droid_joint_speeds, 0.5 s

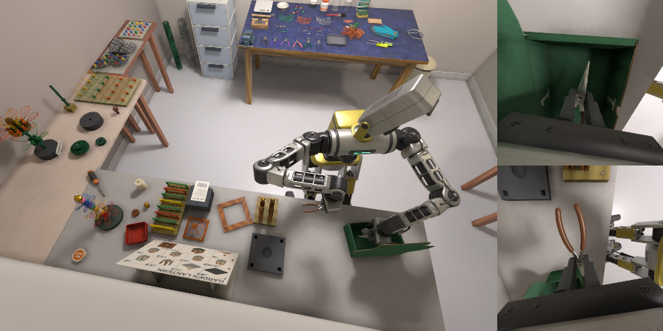R joints 109 55 -84 123 -68 102 -21, 334 -198 232, 0 0 -100, -100 -3 0, 14. L joints 79 21 -81 95 80 -96 -27, 437 46 74, 0 0 -100, -99 16 0, 17. Torso joints 356. Base. Camera 691 -519 1232, -50 0 -86, 4 100 -2

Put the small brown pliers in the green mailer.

[0.00, 0.00, 0.00, 0.00, 0.00, 0.00, 0.00, 1.00, -0.13, -0.05, -0.16, -0.13, -0.14, 0.21, -0.05, 0.99, -0.002, 0.000, 0.000, 0.000]
